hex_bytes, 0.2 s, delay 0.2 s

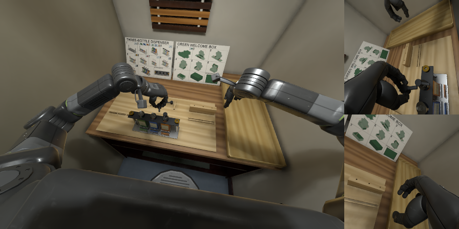R 263 418 365, 0 100 1, 45 -1 89, 40, tips 14 19 124, 24 74 125, 6 74 125, -10 40 66, -21 39 59. L -61 430 356, -5 99 10, -90 0 -44, 15, tips 15 -29 124, 25 -59 126, 6 -58 125, -10 -42 56, -22 -42 51. Base. Camera 690, 0 82 57, 100 0 0

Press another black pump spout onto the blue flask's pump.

8008008008008008009588008008008008008008008008008008008008008008008018468FD8077F7864FFE80080080080180E7F88008008007FE7F17FD800800800800800800
